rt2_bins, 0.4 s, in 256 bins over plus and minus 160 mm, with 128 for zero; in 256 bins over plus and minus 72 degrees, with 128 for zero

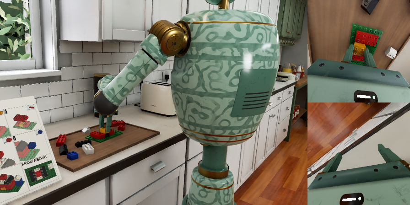R 436 -366 985, 0 0 -100, 0 100 0, 110. L 395 332 961, -5 9 -99, 89 46 0, 30. Base. Camera -778 763 1374, 84 -50 -22, -50 -86 4

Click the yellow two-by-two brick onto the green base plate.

0 128 128 128 128 128 128 0 128 128 124 120 124 128 255 128 128 128
